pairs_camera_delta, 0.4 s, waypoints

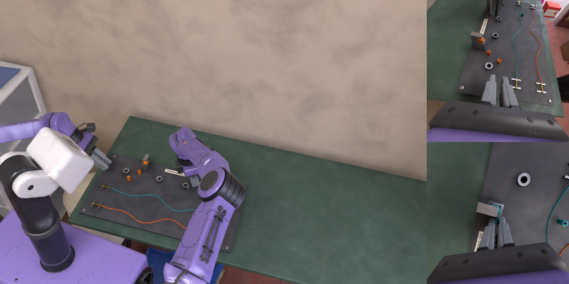R -63 135 1484, 13 65 75, 19 72 -66, 10. L -370 76 1468, 65 64 41, -26 70 -67, 14. Base. Camera 1196, 4 -68 -73

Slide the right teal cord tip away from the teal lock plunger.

R: position x=+0 y=-3 z=-4 rotation rx=+0.2 ry=-0.1 rz=+0.1 grip=-10 | L: position x=+0 y=+0 z=+0 | base forward=+0 left=+0 turn_left=+0.0
